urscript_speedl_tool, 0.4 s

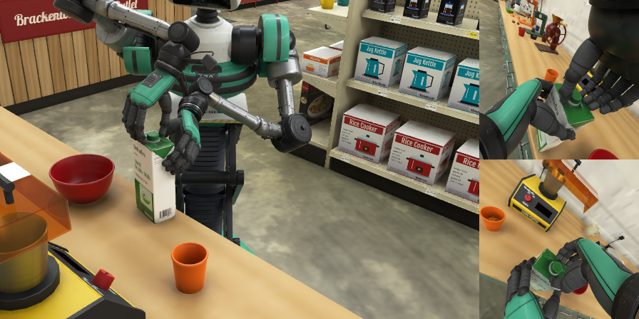R -169 465 958, 0 100 0, -69 0 -72, 37, tips 15 22 124, 21 75 125, 4 73 125, -13 72 122, -28 74 109. L -159 517 959, -68 50 -54, -62 1 79, 82, tips 17 6 124, 21 -91 126, 5 -91 125, -12 -92 122, -28 -87 109. Camera 670, 2 48 88, 100 -5 0

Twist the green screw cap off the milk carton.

speedl(in_tool([-0.007, -0.006, -0.001, 0.00, -0.01, 1.47]), a=5) # right
rq_move(161) # right
set_thumb([0.000, 0.000, 0.000]) # right
set_index([0.000, 0.000, 0.000]) # right
set_middle([-0.002, -0.003, 0.000]) # right
set_ring([0.000, 0.000, 0.000]) # right
set_little([0.000, 0.000, 0.000]) # right
speedl(in_tool([0.000, 0.000, 0.000, 0.00, 0.00, 0.00]), a=5) # left
rq_move(75) # left
set_thumb([-0.004, -0.002, 0.001]) # left
set_index([0.000, 0.000, 0.000]) # left
set_middle([0.000, 0.000, 0.000]) # left
set_ring([0.000, 0.000, 0.000]) # left
set_little([0.000, 0.000, 0.000]) # left
